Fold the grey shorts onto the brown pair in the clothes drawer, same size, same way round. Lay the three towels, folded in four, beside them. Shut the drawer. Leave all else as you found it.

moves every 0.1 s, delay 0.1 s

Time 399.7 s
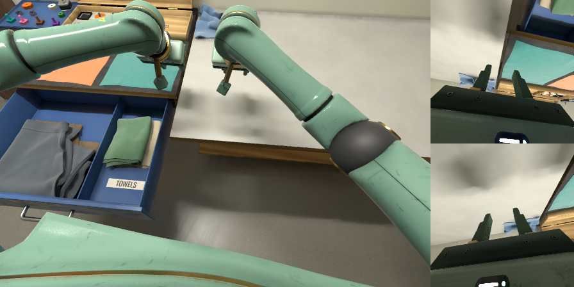C561 R516604369508584554401500514046e561573288 L471604375508584554401500514046e404554309 E511560

B514498501
B516498501
B517498501
B518498501
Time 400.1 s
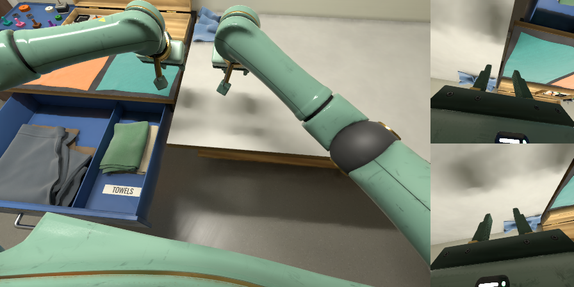C561 R516604369508584554401500514046e561573288 L471604375508584554401500514046e404554309 E511560

B519498501
B520498501
B522497501
B523497501
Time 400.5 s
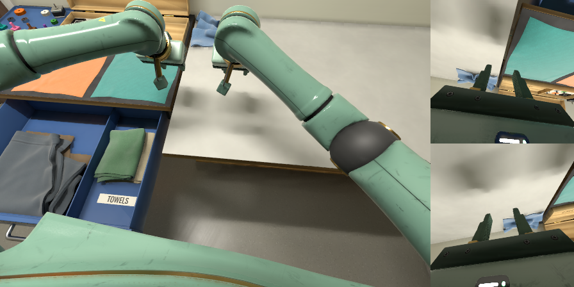C561 R516604369508584554401500514046e561573288 L471604375508584554401500514046e405554309 E511560

B523497502
B523497502
B524497501
B525497501
